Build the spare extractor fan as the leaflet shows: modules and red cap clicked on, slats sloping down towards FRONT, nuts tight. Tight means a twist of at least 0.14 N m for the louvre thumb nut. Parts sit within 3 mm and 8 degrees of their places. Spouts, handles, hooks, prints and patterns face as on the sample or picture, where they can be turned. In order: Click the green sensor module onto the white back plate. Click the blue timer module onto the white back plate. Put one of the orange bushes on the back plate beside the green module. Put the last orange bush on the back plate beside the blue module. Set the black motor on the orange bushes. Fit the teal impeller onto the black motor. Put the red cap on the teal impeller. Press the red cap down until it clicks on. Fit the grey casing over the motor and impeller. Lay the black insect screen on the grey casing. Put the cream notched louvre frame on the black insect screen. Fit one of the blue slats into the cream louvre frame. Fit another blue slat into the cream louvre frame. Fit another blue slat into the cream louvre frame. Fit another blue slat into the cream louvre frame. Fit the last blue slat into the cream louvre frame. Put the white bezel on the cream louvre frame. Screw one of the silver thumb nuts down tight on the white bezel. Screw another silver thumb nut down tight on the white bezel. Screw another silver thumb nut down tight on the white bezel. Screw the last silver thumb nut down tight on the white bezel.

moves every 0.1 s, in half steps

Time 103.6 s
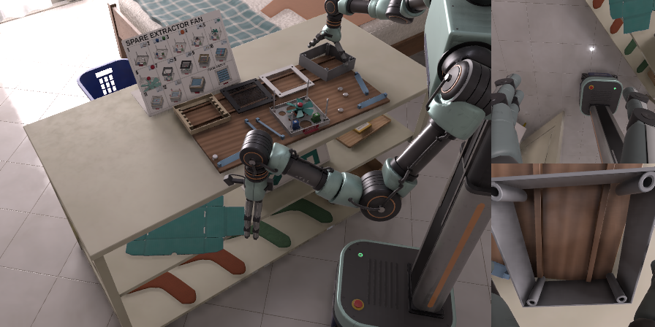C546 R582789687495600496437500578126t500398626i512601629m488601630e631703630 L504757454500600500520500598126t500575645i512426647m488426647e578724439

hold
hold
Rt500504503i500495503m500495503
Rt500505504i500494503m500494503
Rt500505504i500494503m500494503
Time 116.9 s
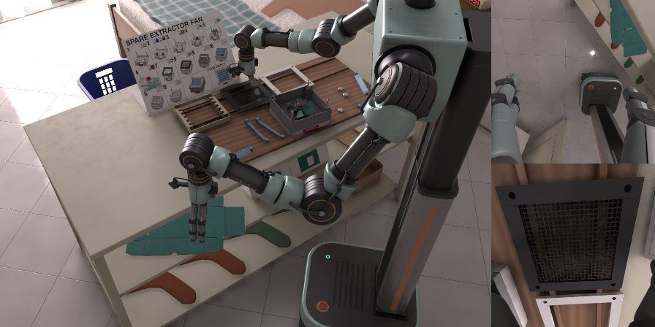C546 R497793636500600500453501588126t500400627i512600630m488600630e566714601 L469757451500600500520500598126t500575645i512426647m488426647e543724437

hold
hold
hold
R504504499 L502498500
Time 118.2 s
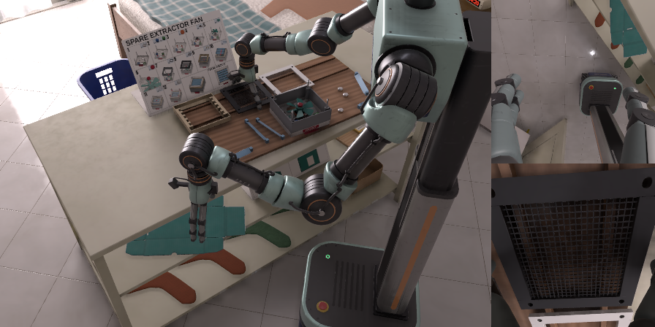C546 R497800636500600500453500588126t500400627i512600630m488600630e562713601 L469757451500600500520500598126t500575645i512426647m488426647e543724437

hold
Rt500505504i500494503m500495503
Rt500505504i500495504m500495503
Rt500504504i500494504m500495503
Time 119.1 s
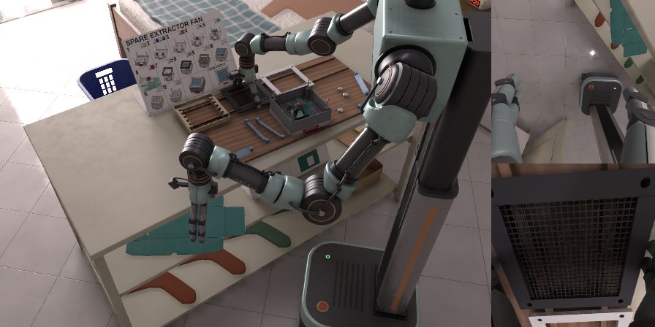C546 R497800636500600500453500588126t500405632i512593634m488591636e562713601 L469757451500600500520500598126t500575645i512426647m488426647e543724437

Rt500514509i500489507m500493504
Ri500492505m500492504
hold
Rt500511506m500492504
hold
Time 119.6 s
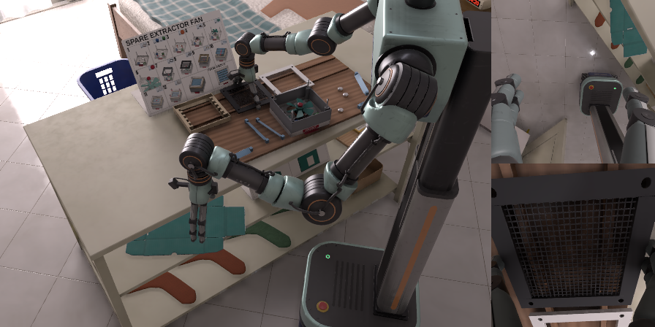C546 R497800636500600499453500588126t500408634i512590636m488590636e562712601 L469757451500600500520500598126t500575645i512426647m488426647e543724437

hold
R504490499
R504476499
R502452500
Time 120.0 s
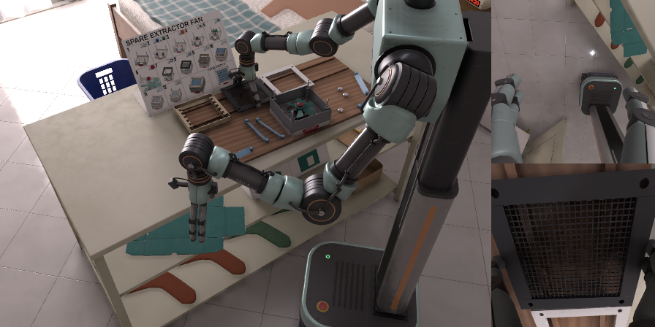C546 R497796636500600500453500589126t500408635i512590636m488590636e564714601 L469757451500600500520500598126t500575645i512426647m488426647e543724437

R502430500
R509410494
R518402488500502500500
R539410475
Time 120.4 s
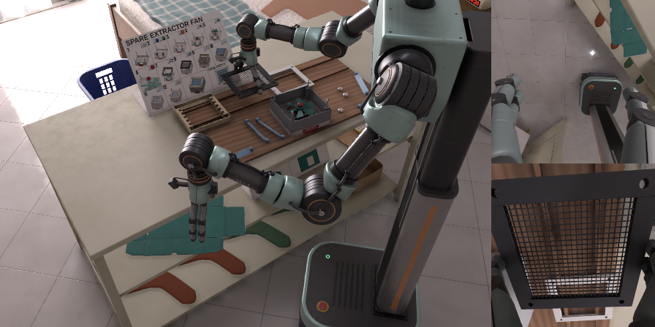C546 R499778635499600500454499589126t500408635i512590636m488590636e572717603 L469757451500600500520500598126t500575645i512426647m488426647e543724437

R561428462
R582450447498502498500m500491505
R593472440
R601488437
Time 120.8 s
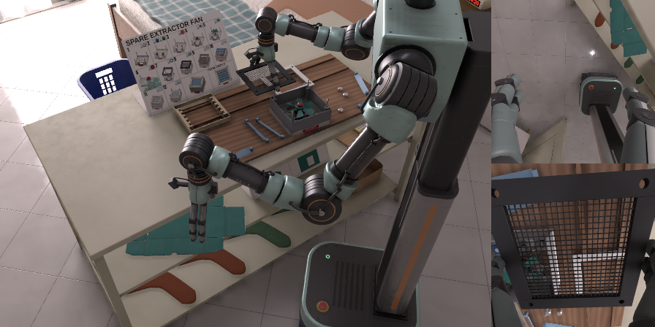C546 R517769624500600500455500589126t500408635i512590636m488590636e591722607 L469757451500600500520500598126t500575645i512426647m488426647e543724437

R598498435500502500500
R598502435
R597506438498502498500
R584508446498502498500
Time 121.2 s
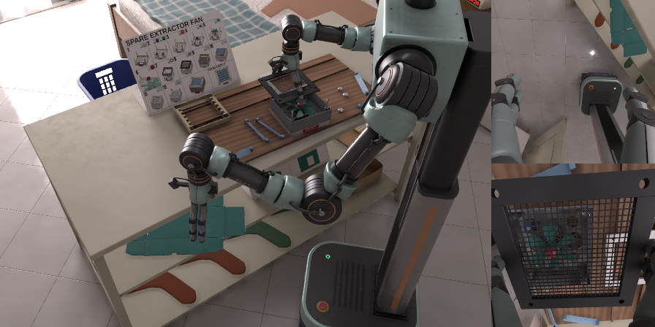C546 R537770610500600500456500590126t500408635i512590636m488590636e614721609 L469757451500600500520500598126t500575645i512426647m488426647e543724437

R568510456
R544510470
R527512482
R514508491
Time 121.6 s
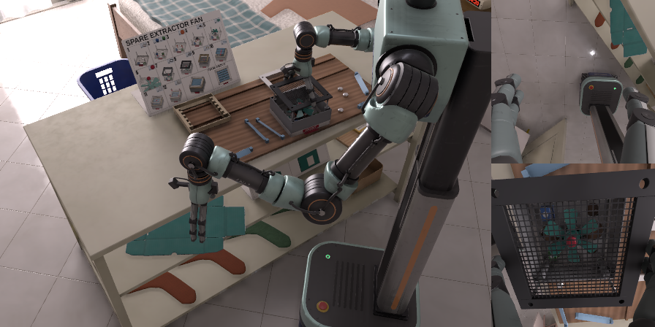C546 R546772605500600500456500590126t500408635i512590636m488590636e625720608 L469757451500600500520500598126t500575645i512426647m488426647e543724437

hold
hold
hold
R502500500498500502500
R502502500499500504500
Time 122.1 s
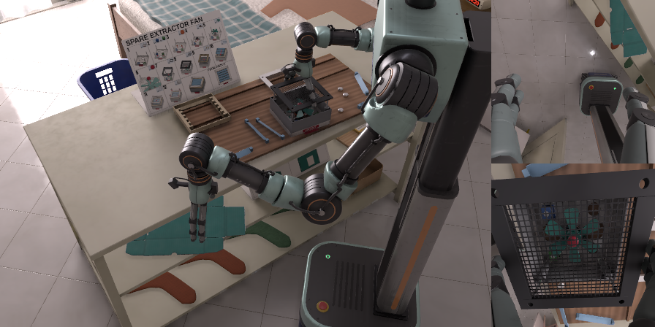C546 R546773605499600499456500590126t500408635i512590636m488590636e626719608 L469757451500600500520500598126t500575645i512426647m488426647e543724437

R502502500
R502502500t500510506m500490506
R502506500
R502508498
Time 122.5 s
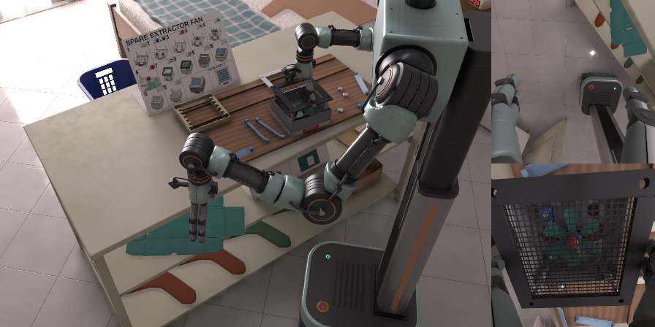C546 R546774605498600499456500590126t500408634i512590636m488590636e627719608 L469757451500600500520500598126t500575645i512426647m488426647e543724437

R503510497
R502510500i500493503
R502510500
R502508500
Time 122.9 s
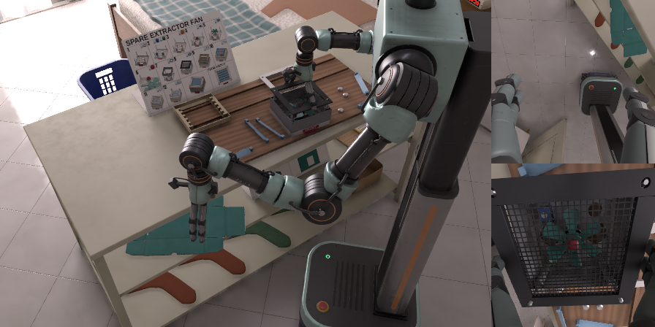C546 R546776605498600499456500590126t500408634i512590636m488590637e627720606 L469757451500600500520500598126t500575645i512426647m488426647e543724437

R502508500
R502510500
R502510500
R502510498
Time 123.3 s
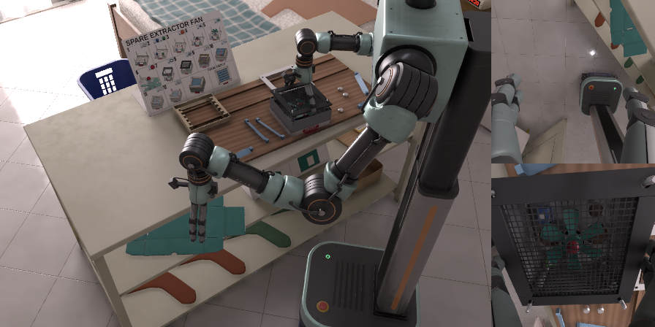C546 R546779605498600499456500590126t500408634i512590636m488590637e627721605 L469757451500600500520500598126t500575645i512426647m488426647e543724437

R502510498
R502508500
R502508500
R502510500
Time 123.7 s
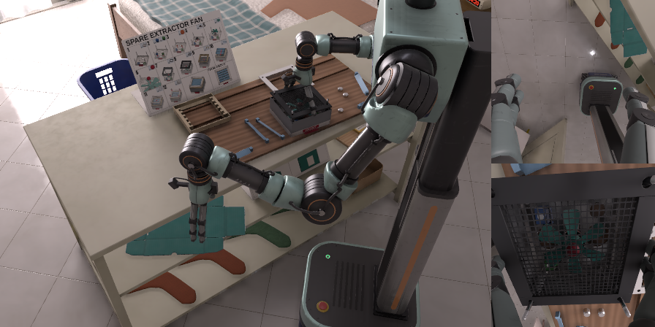C546 R546781605498600499456500590126t500408634i512590636m488590637e627722603 L469757451500600500520500598126t500575645i512426647m488426647e543724437

R502510500
R502508500
R502508500
R502506500
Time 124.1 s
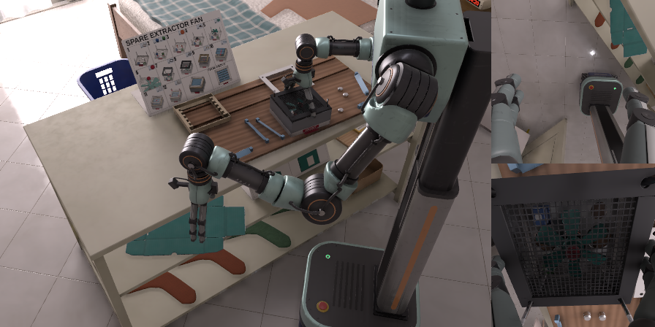C546 R546784605498600499456500590126t500408634i512590636m488590637e627723601 L469757451500600500520500598126t500575645i512426647m488426647e543724437

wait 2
Rt500509505i500495503m500493504
Rt500503502i500498501m500497501
Rt500499500i500501500m500501500
Rt500498498i500502498m500502498
Rt500497497i500504498m500503498
Rt500496496i500505497m500504497
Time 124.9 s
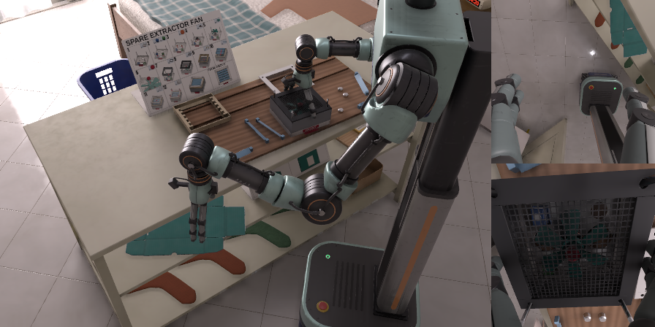C546 R546784605498600499456500590126t500406633i512591635m488592635e627723601 L469757451500600500520500598126t500575645i512426647m488426647e543724437

Ri500505498m500506497
hold
Rm500502499
R502492498
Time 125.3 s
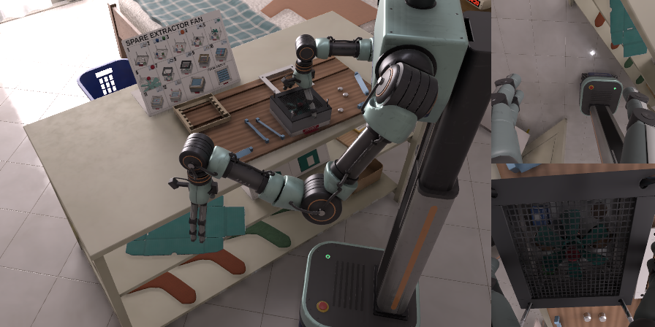C546 R546784605498600499456500590126t500402630i512597632m488598632e627723601 L469757451500600500520500598126t500575645i512426647m488426647e543724437

R502484498i500500499
R502470500
R502458500
R502450500
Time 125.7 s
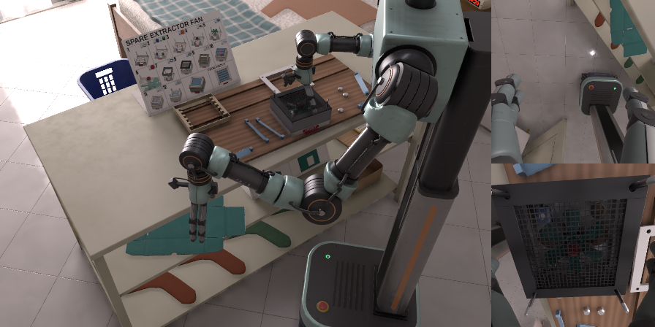C546 R546778604498600499456500590126t500402630i512595633m488597632e627721605 L469757451500600500520500598126t500575645i512426647m488426647e543724437

R502452500i500502499
R502464500
R502476500
R502486500
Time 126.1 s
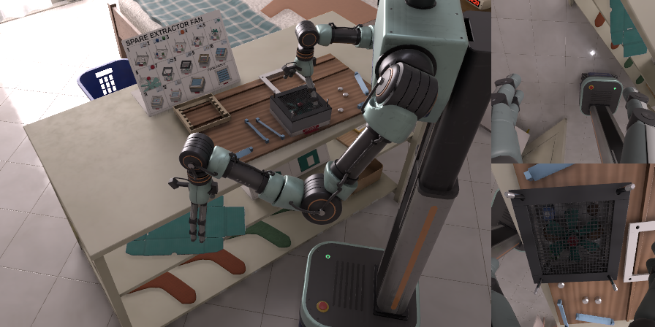C546 R546771604498600499456500590126t500402630i512597632m488597632e626717610 L469757451500600500520500598126t500575645i512426647m488426647e543724437

hold
hold
hold
B502501504
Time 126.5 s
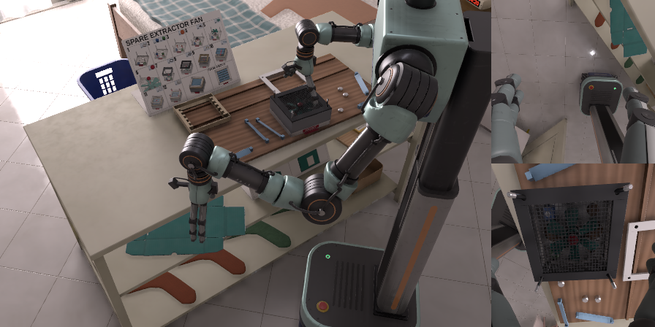C546 R546770605498600499456500590126t500402630i512597632m488597632e626717611 L469757451500600500520500598126t500575645i512426647m488426647e543724437

B508506516
B517512534
R495498495500500500500 B524518550
B529521559
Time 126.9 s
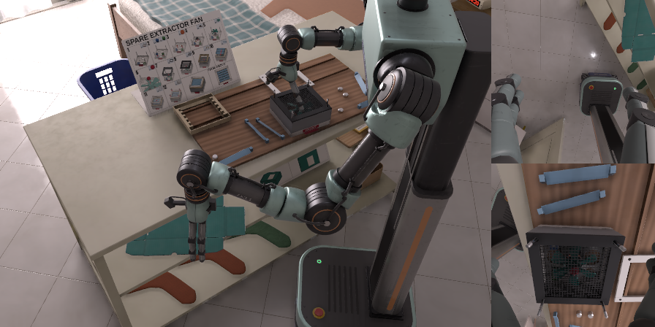C546 R527770593498600498446500584126t500402630i512597632m488597632e609717609 L468756432500600500509500600126t500575645i512426647m488426647e542724428

B529521559
B526519553
B519514540
B510507521
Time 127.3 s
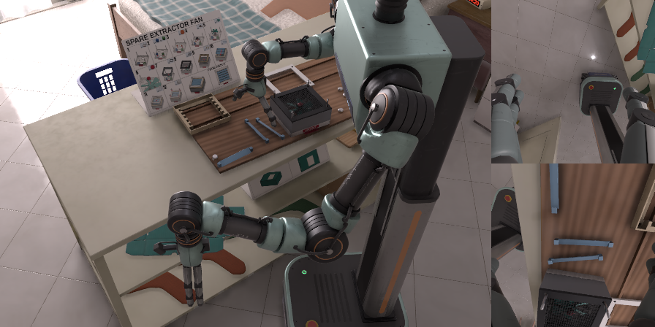C546 R502770573499600499435500576126t500402630i512597632m488597632e581717601 L467757406501600501495499600126t500575645i512426647m488426647e543724412

hold
R508500508
hold
hold
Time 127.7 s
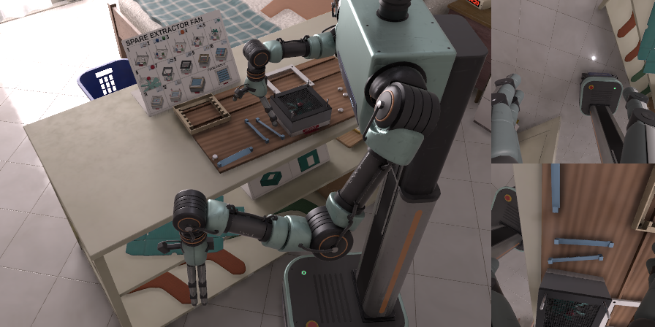C546 R504770575498600498435500576126t500402630i512597632m488597632e580717601 L468756407500600500494500600126t500575645i512426647m488426647e543724411

hold
hold
hold
hold
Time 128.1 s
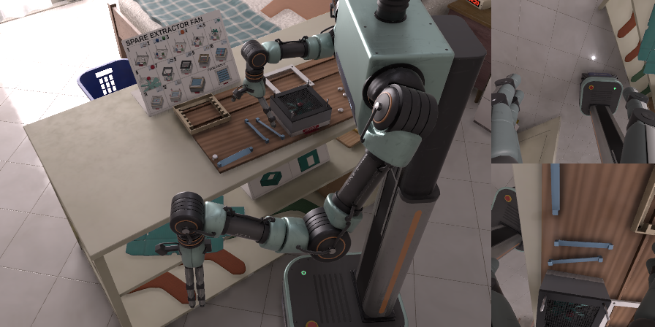C546 R503770574498600499435500576126t500402630i512597632m488597632e579717601 L467757406500600500494500600126t500575645i512426647m488426647e543724411

hold
R502498502m500501499
R497490503t500498498i500503498m500503498
R489484507
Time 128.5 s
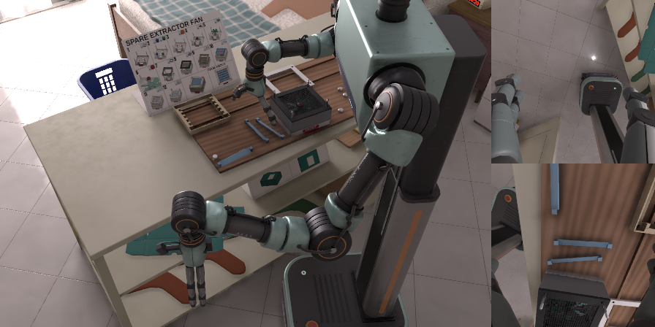C546 R502769575498600498435500576126t500401629i512599631m488599631e579716601 L468757406500600500494500600126t500575645i512426647m488426647e543724411

R473488518500504500500t500498498
R454498531500506500500
R436512543500506500500
R423524552500508500500
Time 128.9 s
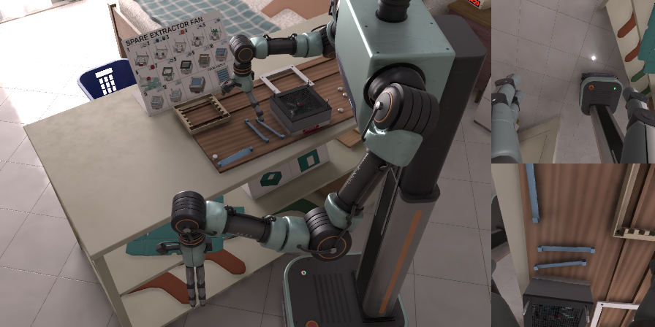C546 R493769581499600498437500578126t500400627i512600630m488600630e571717601 L468757406500600500494500600126t500575645i512426647m488426647e543724411

R418532555502510500500
R415536558502510500500
R416538557502510500500
R418538557502510500500
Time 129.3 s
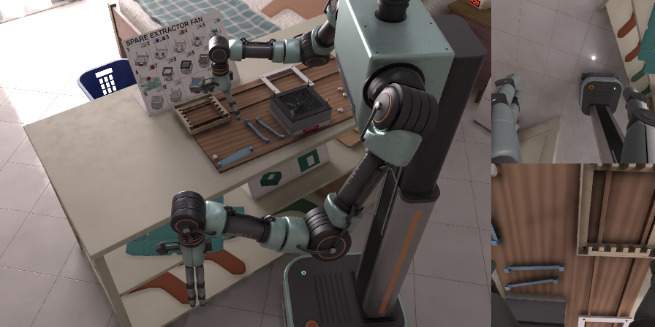C546 R472779595500600499444501583126t500400627i512600630m488600630e554720595 L468757406500600500494500600126t500575645i512426647m488426647e543724411

R418540555502510502500
R421540552502508502500
R434536545502508502500
R450530534502506502500
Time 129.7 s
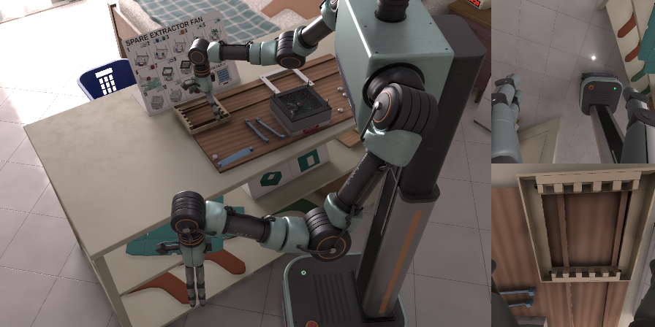C546 R457787605501600499450502586126t500400627i512600630m488600630e535716588 L467757406500600500494500600126t500575645i512426647m488426647e543724411

R470524523
R484518512502502502500
R497508505
hold
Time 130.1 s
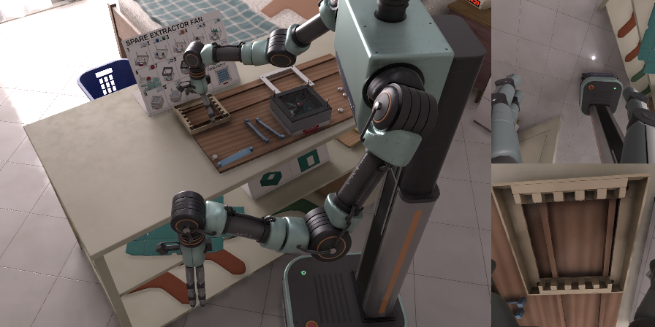C546 R453791607500600499451501587126t500400627i512600630m488600630e527713585 L468757406500600500494500600126t500575645i512426647m488426647e543724411

hold
hold
R500502498
R500510498
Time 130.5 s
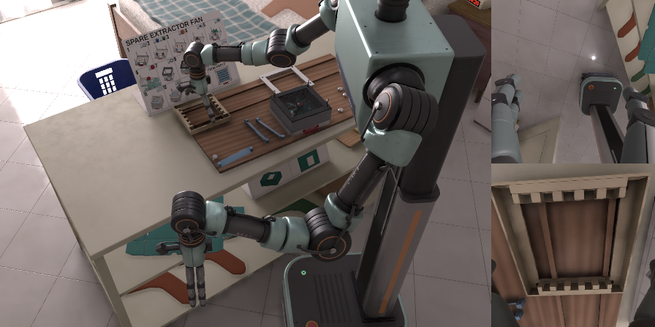C546 R453791607500600500451500587126t500400627i512600630m488600630e527713585 L468757406500600500494500600126t500575645i512426647m488426647e543724411

R502518498
R503520497502500500500
R502516498
R502510500
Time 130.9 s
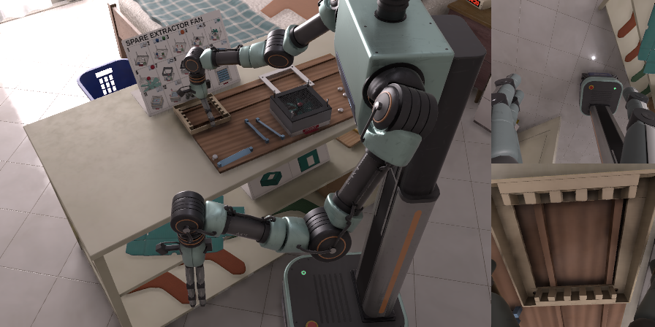C546 R453796607500600500451500587126t500400627i512600630m488600630e525713583 L468757406500600500494500600126t500575645i512426647m488426647e543724411

hold
R504500499
Rt500504504i500495503m500495503
Rt500505504i500494503m500494503
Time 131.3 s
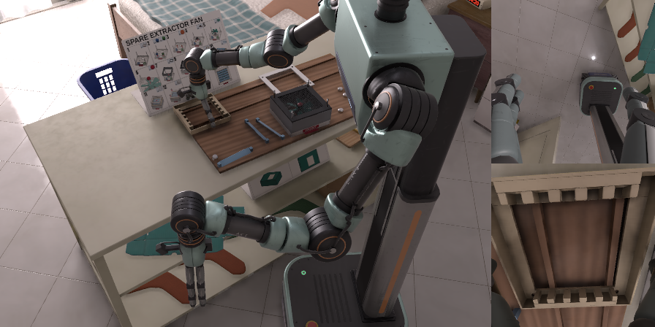C546 R453796607500600500451500587126t500402629i512598632m488598632e525712583 L468757406500600500494500600126t500575645i512426647m488426647e543724411

Rt500505504i500494503m500494503
Rt500506505i500494503m500494503
Ri500494504m500494504
Rt500504503i500495504m500494504
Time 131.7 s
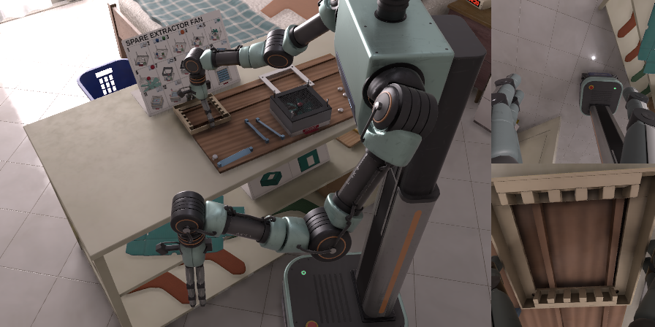C546 R453796607500600500451500587126t500406633i512591635m488592635e525712583 L468757406500600500494500600126t500575645i512426647m488426647e543724411

Rt500502501i500499501m500499501
Rt500506504i500497502m500497502
Rt500511506i500493503m500494503
Rt500512507i500491504m500492504
Rt500512507i500491505m500490505
Ri500491505
hold
Rm500491505
hold
R502496500
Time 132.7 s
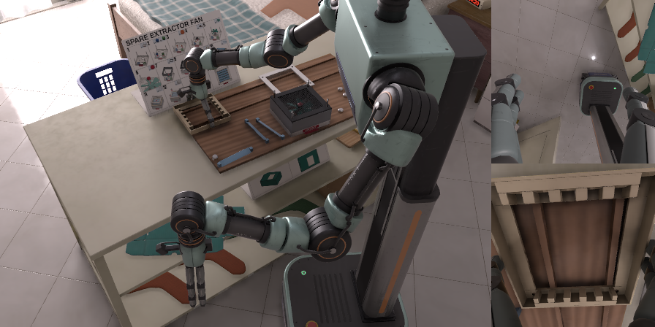C546 R453796607500600500451500587126t500408634i512590636m488590636e525712583 L468757406500600500494500600126t500575645i512426647m488426647e543724411

R502490500
R502480500
R502460500
R502444500
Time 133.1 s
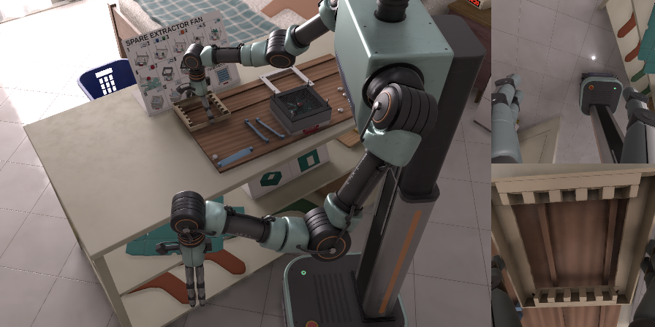C546 R453791607500600501451500587126t500408634i512590636m488590636e527713584 L467757406500600500494500600126t500575645i512426647m488426647e543724411

R504426499
R504420499
R502426500
R502436498
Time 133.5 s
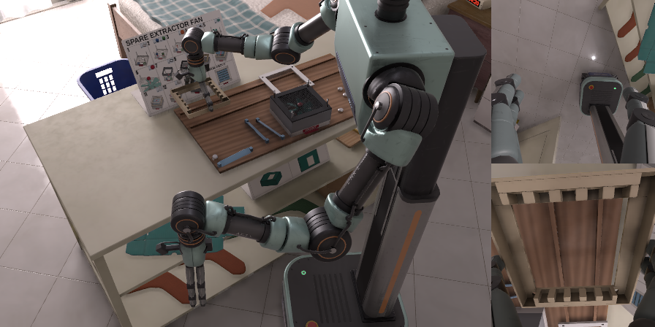C546 R453775607500600501451499587126t500408634i512590636m488590636e531713589 L468757406500600500494500600126t500575645i512426647m488426647e543724411

R502454500
R502470500
R502484500
hold
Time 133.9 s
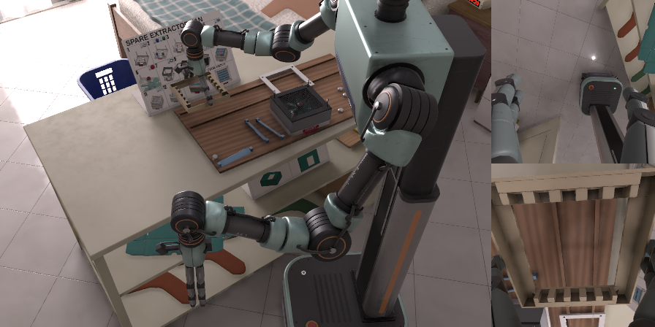C546 R453770607500600500451500587126t500408634i512590636m488590636e531712591 L468757406500600500494500600126t500575645i512426647m488426647e543724411

hold
hold
B498499500
B493497500
B485493500
